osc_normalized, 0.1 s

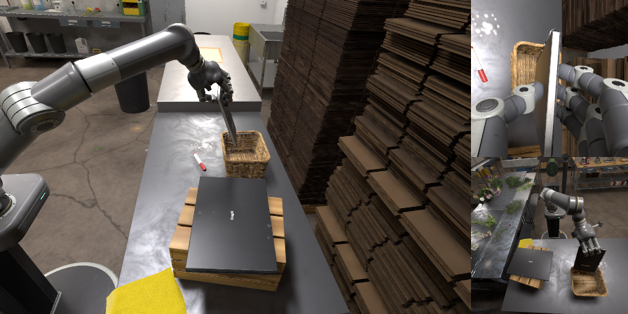R 822 246 367, 49 39 -78, 86 -5 52, 7, tips 0 -19 174, 30 16 175, 0 11 178, -30 8 177. Camera 726 -627 761, 15 78 -61, 99 -14 6

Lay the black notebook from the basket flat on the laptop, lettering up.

[-0.004, -0.054, 0.031, -0.046, -0.041, -0.080, 1.00, 0.000, 0.000, 0.000, 0.000, 0.000, 0.000, 0.000, -0.007, -0.005, 0.000, 0.000, 0.000]
